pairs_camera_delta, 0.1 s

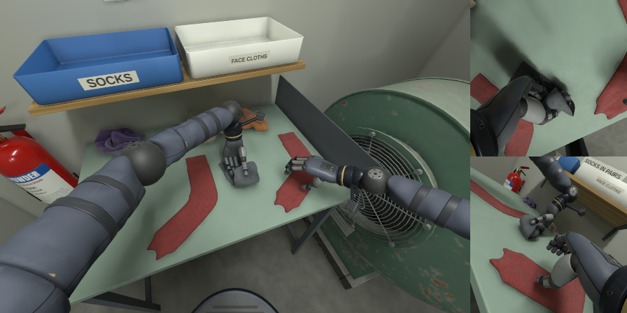R 209 77 655, -39 39 84, -73 -68 -2, 62, tips 15 8 124, 21 85 125, 4 85 125, -12 86 122, -28 88 109. L 33 61 690, 26 96 -10, 18 -15 -97, 11, tips 16 -28 126, 21 -55 126, 4 -53 126, -13 -48 122, -27 -49 109. Base. Head 0 49. Camera 1401, 0 -66 -75

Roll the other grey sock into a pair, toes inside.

R: position x=+0 y=+0 z=+0 grip=-1 thumb thumb_x=+0 thumb_y=-1 thumb_z=+0 ring ring_x=+0 ring_y=+1 ring_z=+0 little little_x=+0 little_y=+0 little_z=+0 | L: position x=-5 y=+1 z=-1 rotation rx=+0.0 ry=-3.3 rz=-3.7 grip=-11 thumb thumb_x=+0 thumb_y=-7 thumb_z=-1 index index_x=+0 index_y=+3 index_z=-1 middle middle_x=+0 middle_y=+2 middle_z=-1 ring ring_x=+0 ring_y=+1 ring_z=+0 little little_x=+0 little_y=+0 little_z=+0 | base forward=+0 left=+0 turn_left=+0.0 | head pan=+0.1 tilt=-0.2
